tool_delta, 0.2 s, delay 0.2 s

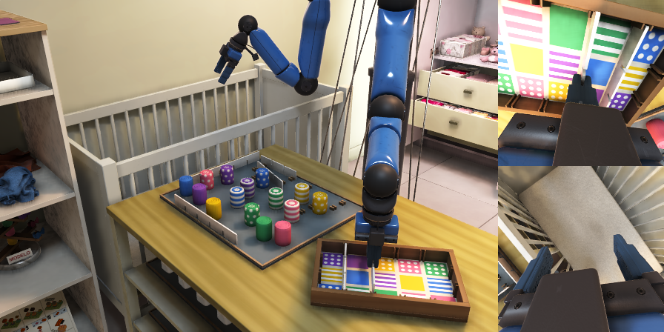R -129 505 1894, -52 85 3, -21 -16 97, 94. L 278 721 954, 1 100 4, -98 0 19, 3. Base. Camera 1555, -1 43 90, 100 3 0

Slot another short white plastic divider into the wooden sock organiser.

R500500500 L499500523499505500497 B500500500
